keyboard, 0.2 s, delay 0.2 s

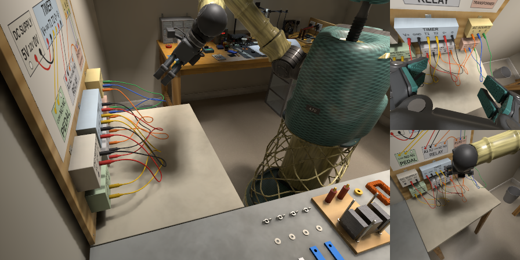R -93 322 743, -63 76 13, 21 0 98, 112. Base. Camera 676, 2 61 80, 100 -3 0

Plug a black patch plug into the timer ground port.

esc
